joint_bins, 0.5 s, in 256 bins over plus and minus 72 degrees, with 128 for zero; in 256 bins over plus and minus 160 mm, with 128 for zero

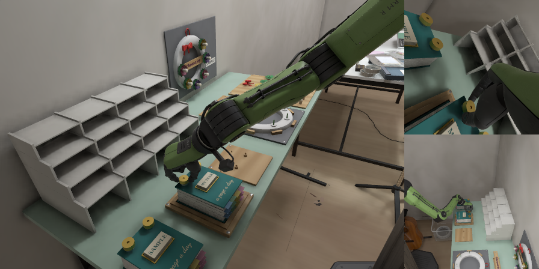R joints 3 39 80 -67 43, 432 -539 80, -20 -22 -95, 70 -71 2, 10, tips 15 29 125, 15 64 126, 7 43 73, -10 40 65. Torso joints 846. Base. Camera 719 -131 518, -56 -64 -53, -73 68 -5

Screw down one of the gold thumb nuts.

131 127 126 111 200 0 128 129 128 128 127 128 128 128 125 128 128 125 128 128 128 128
